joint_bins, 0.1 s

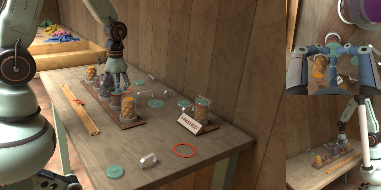R joints -2 6 131 -1 33 2, 323 11 89, 0 0 -100, 100 0 0, 17, tips 0 -17 131, 14 8 132, -14 7 132. Torso joints 216. Base. Camera -39 -840 491, 45 79 -42, 87 -49 2

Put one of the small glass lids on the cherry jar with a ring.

128 129 128 128 127 128 4 128 128 128 128 128 128 128 128 128 128 128 128 128
